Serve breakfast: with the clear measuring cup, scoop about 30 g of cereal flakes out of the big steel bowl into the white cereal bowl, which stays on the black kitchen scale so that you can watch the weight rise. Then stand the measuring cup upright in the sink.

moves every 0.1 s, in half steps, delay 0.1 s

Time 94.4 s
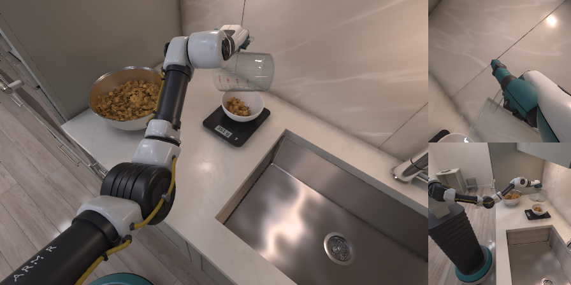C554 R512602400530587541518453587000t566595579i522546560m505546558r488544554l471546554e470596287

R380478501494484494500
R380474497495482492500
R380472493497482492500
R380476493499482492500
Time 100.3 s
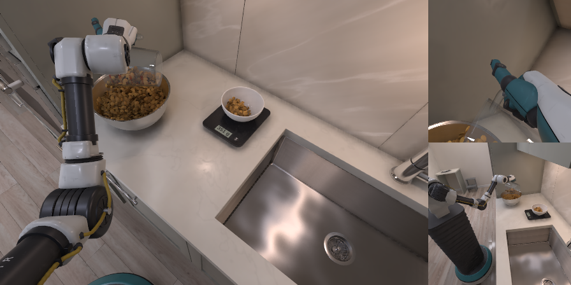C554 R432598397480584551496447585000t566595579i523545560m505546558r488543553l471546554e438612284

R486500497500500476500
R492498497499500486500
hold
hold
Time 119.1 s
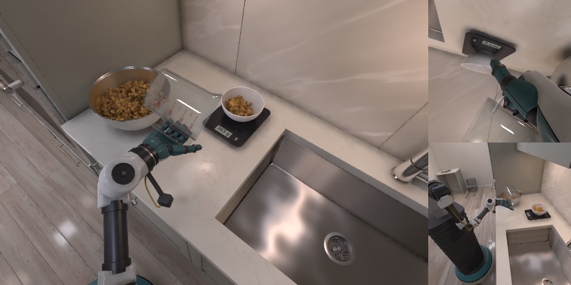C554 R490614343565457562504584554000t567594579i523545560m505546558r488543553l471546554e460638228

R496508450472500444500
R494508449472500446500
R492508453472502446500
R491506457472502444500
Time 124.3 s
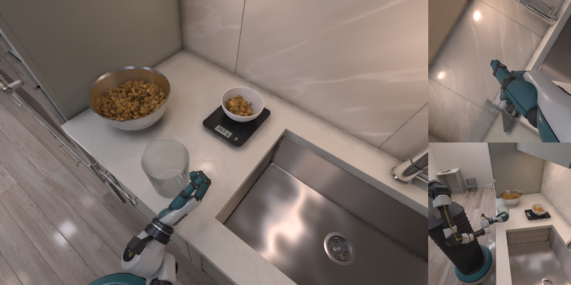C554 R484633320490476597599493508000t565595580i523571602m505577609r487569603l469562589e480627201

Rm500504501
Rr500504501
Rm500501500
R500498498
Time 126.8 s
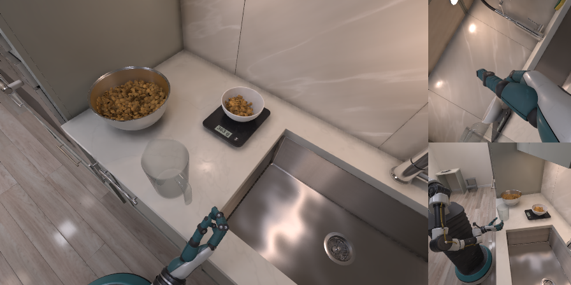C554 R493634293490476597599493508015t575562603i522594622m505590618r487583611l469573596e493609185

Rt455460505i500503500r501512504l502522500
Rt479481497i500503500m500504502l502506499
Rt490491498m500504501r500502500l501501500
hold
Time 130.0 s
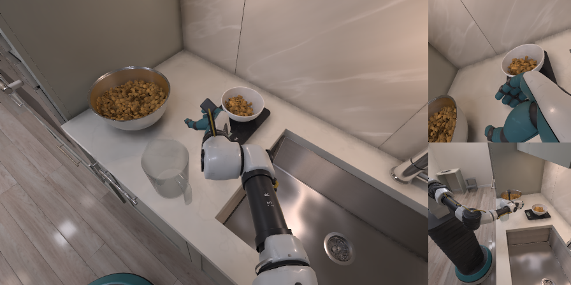C554 R491621354434548558572517567045t515517625i521577625m504577625r488578622l472580609e518578234

R473476464453498484500
R476474452453500484500
R482476442453502482500
R489478437455506481500
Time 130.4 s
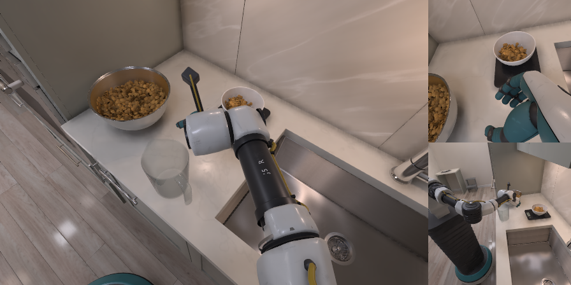C554 R486618346439570538573530561045t515517625i521577625m504577625r488578622l472580609e520567237

R493482437459508479500
R496488444466512477500
R499496456472516478500
R498502474481518481500
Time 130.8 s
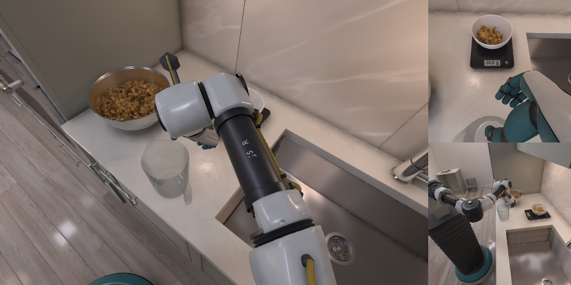C554 R486615333453586519582534546045t515517625i521577625m504577625r488578622l472580609e519568239

R495504490489516485500
R494502498495512490500
R494500500498506494500
hold
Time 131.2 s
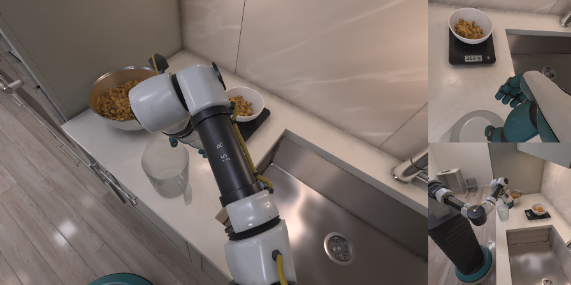C554 R486616329466593516590528532045t515517625i521577625m504577625r488578622l472580609e515581244

hold
hold
hold
R498506502t500506500i500493500m500493500r500493500l500494500
R498514502i500490500m500490500r500490500
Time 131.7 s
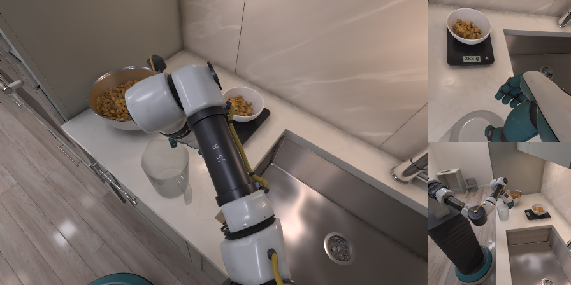C554 R486616329467593516591527532045t515517625i521577625m504577625r488578622l472580609e515582244

R496526500t500506500i500495500m500495500r500495500l500494500
R496536500t500505500i500496500m500496500r500495500l500494500
R498546500t500505499m500499500
R498550500t501515496i500492498m500495499l500497500
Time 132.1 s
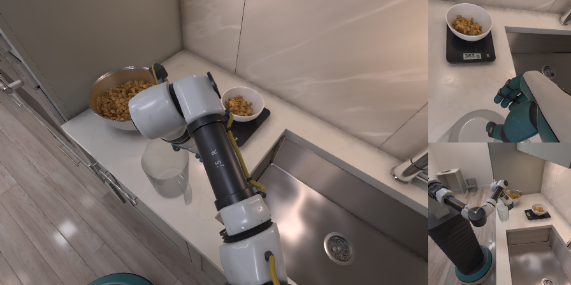C554 R486622329467593516591527532031t515523625i521570625m504570625r488570622l472573609e514584243

R498548500t500506498i500497499m500498499
R498542500t501513497i500493499m500496499
R498530500t499493502i500503501m500501500
R496518500m500501501
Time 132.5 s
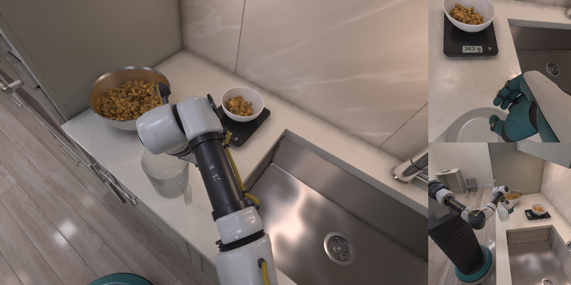C554 R486633329467593516591527532016t516534622i521564624m504566624r488568622l472570609e513589241

R498508500t499489503m500502501
Rt500495501
Rt500499500
hold
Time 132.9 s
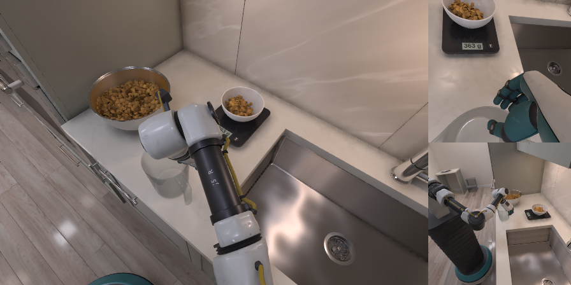C554 R486636329467593516591527532026t515526624i521567625m504567625r488568622l472570609e512591241

hold
hold
R496496498
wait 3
Rt500505500i500496500m500495500r500495500l500495500
hold
Rm500495500r500495500l500495500
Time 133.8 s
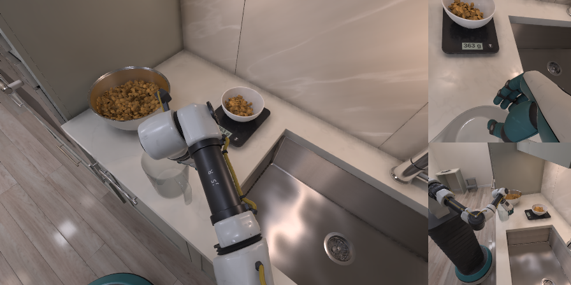C554 R486635329467593516591527532024t515527624i521566625m504566625r488567622l472569609e512590241

Rt500504500i500496500m500495500r500495500l500495500
Rt500504500i500496500m500495500r500495500l500495500
Rt500504500i500496500m500495500r500495500l500495500
Rt500504500i500496500m500495500r500495500l501495500
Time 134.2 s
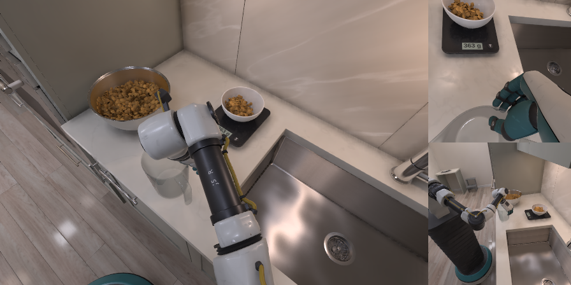C554 R486635329467593516591527532012t515533624i521561625m504559625r488560622l472562609e512590241

Rt500504500i500496500m500495500r500495500l501495500
Rt500504500i500496500m500495500r500495500l500495500
Ri500496500m500496500r500496500l500496500
Rt500499500i500496500m500499500r500497500l500497500
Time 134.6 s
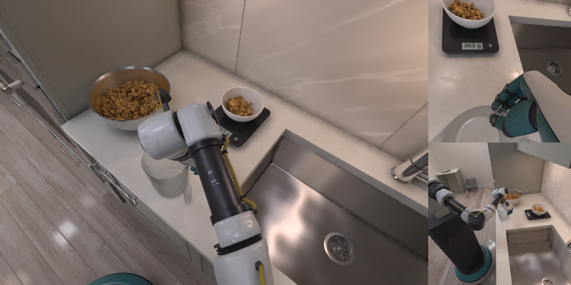C554 R486635329467593516591527532003t515537625i521556625m504554626r488554622l473556609e512590241

Ri500495500m500500499
Rt501510497i500497499m500496498r500496500l500496500
Rt503525490i499491495m501492496
Rt505537481i499484491m501488494
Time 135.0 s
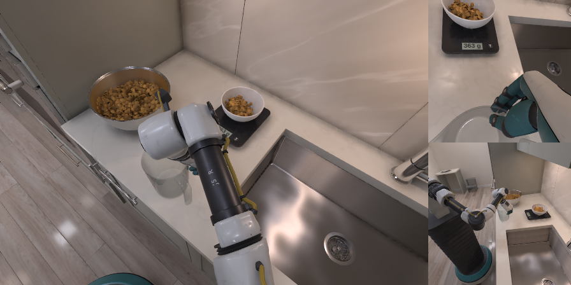C554 R486635329467593516591527532001t515537625i521552625m504553626r488550622l472552609e512590241

Rt505538479i499482490m501487493r501494497
Rt505535480i500480490
Rt504529485i501483492m501489494r500497498
R498492500t503525488i501485493m501490495r500499500
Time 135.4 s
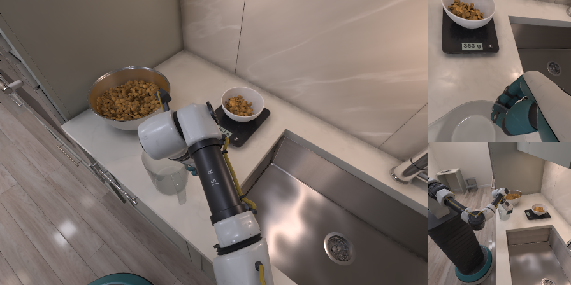C554 R486636329467593516591527532000t515541624i519553625m504552625r488546620l472550609e512591241

R498484500r500501500
R498472500t501525488i497486493r500501500
R496462500
R496460500t500527487r501498499
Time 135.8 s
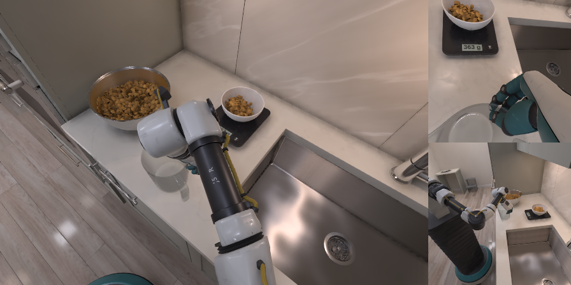C554 R486633329467593516591527532000t517540624i525552624m504552625r488547621l472550609e513589241

R498468500t501530484i496484492m501489494r501497499
R498478500t502534482i496482491m501488494
Rt502535480i497481490m501488493
Ri497480490r500498499
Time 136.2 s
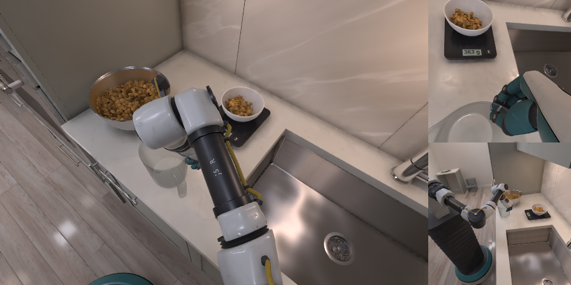C554 R486627329467593516591527532000t517541624i523552625m503552625r488546620l472550609e514586242

hold
hold
R500496498500508504500
R504494498499518508500
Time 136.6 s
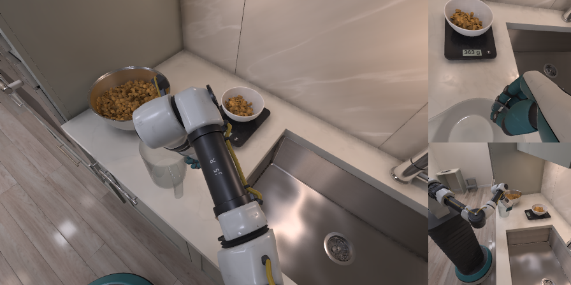C554 R486627329467593516591527532000t516541623i520553625m501551625r488544620l472550609e514586242

R512494495497528512500
R525494492495538512500
R549494488493548508500
R569494483492552503500
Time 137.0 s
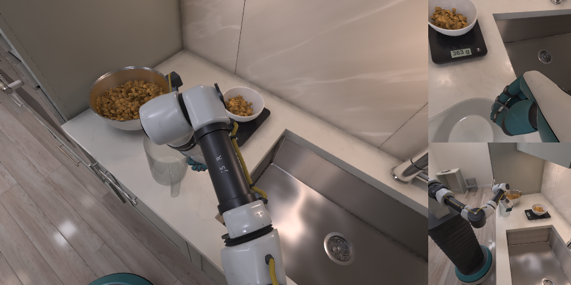C554 R489626328464591521593534513000t516541623i520553625m501551625r488544620l472550609e514585242

R584494478490552499500t502534481i499478489m504488494
R594492475490552497500
R596488471492554495500
R592484471494554494500
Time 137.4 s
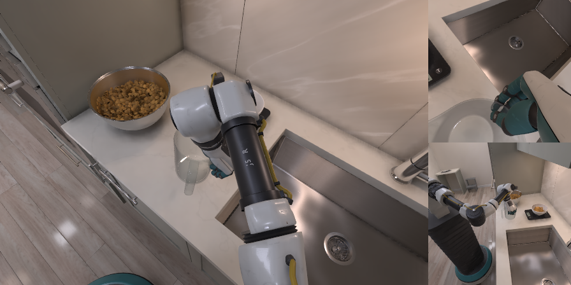C554 R508626324473592528590534474000t516541624i521553625m501550625r488544620l472550609e517577241

R589484469494554494500
R587486467496556496500
R583494462496556496500
R579500458496554494500
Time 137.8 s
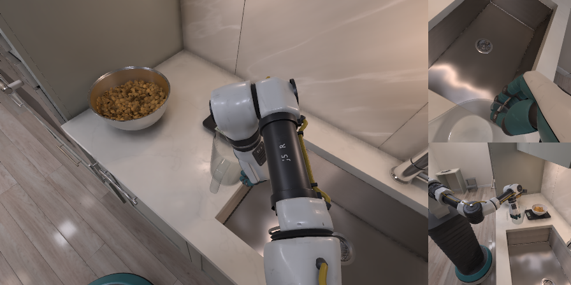C554 R528624318489594532574529439000t516541624i522553625m502550625r488544620l472550609e519570239

R576514454497554492500t501535481m504488493r500500501
R572528451497552492500
R564554451499550492500
R550576456501544492500m504487492r500502500
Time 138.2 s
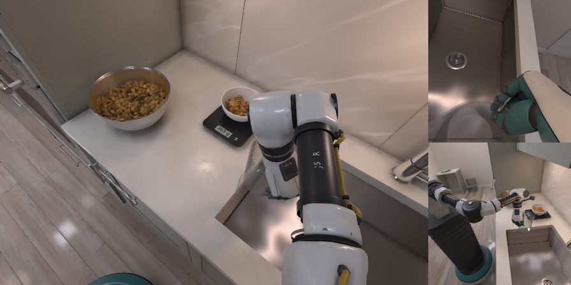C554 R546628308507595530545524414000t516541624i522553625m501550625r488545621l472550609e519568239

R533598462504538494500
R518608471506532496500
R508614479506524496500t500534480i498479489r500497499
R499614484506516496500
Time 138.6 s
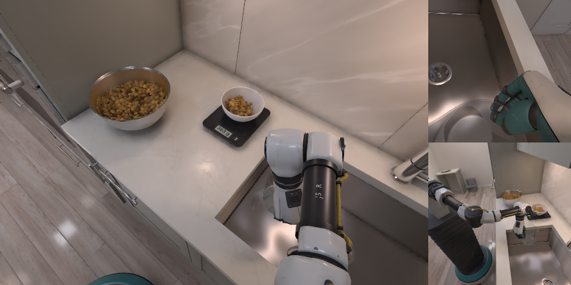C554 R555648300519594528519525405000t516541624i522553625m502550625r488547621l472550609e517580238

R497610492504508498500
R496608498r500501500
R496600500502500498500
R496588500
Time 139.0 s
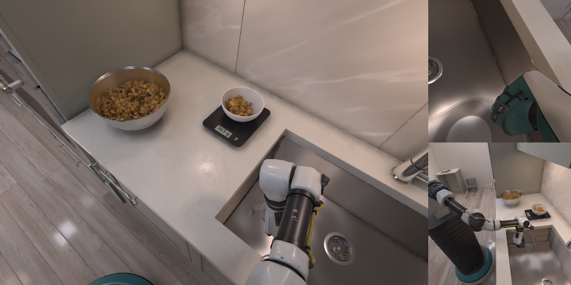C554 R556673298522593529511527404000t515541624i519553625m502550625r488544620l472550609e510596242

R496570500t500534481i500479489r500499500
R496550502
R496528500
R494518500500498500500r500501500
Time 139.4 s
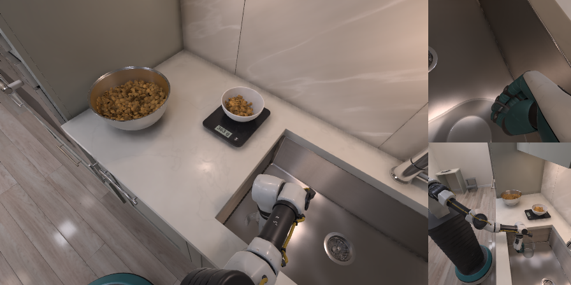C554 R556690298523593529512527405000t515541624i520553625m502550625r488545620l472550609e502603249

R496506498
hold
Rr501498499
hold
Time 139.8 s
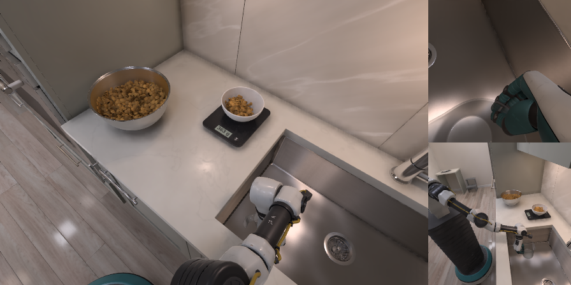C554 R555693299522593529513527405000t515541624i520553625m502551625r488546620l472550609e500604251

hold
hold
hold
R496492496
hold
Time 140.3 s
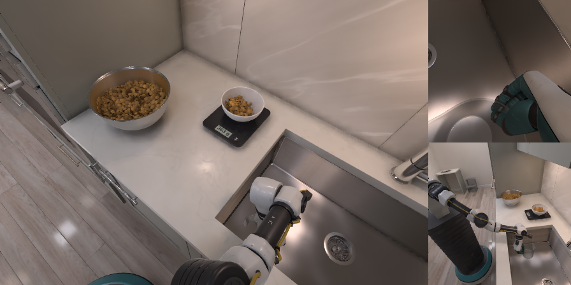C554 R555693299522593529513527405000t515541624i520553625m502550625r489545620l472550609e500604251

hold
hold
R496496500502500500500
R496500500
R496504498
